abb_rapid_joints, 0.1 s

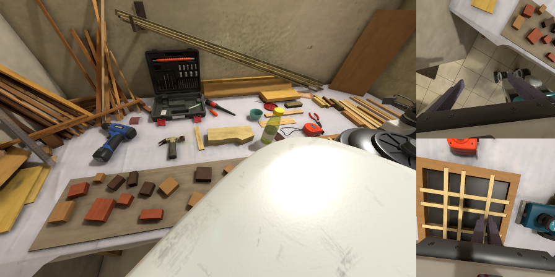R joints 94 146 -92 78 -94 89 -30, -103 -717 38, -1 0 -100, -61 -79 1, 9. L joints 116 74 -85 121 113 -111 51, 330 330 226, 0 0 -100, 0 -100 0, 128. Torso joints 365. Base. Camera 125 -59 465, 48 -51 -71, -73 -68 0
T_ROB_R: MoveAbsJ [94.1,146.1,-92.2,78.3,-93.8,89.4,-29.9], vmax, fine, tool0;
T_ROB_R: g_MoveTo 9.1;
T_ROB_L: MoveAbsJ [116.4,74.3,-85.2,120.8,112.7,-111.4,51.1], vmax, fine, tool0;
T_ROB_L: g_MoveTo 128.0;
Set_torso [364.6];
Set_base [0.0,0.0,0.0];

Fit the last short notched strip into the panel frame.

T_ROB_R: MoveAbsJ [94.1,146.1,-92.3,78.3,-93.9,89.3,-29.8], vmax, fine, tool0;
T_ROB_R: g_MoveTo 19.1;
T_ROB_L: MoveAbsJ [116.4,74.2,-85.1,120.8,112.7,-111.4,51.1], vmax, fine, tool0;
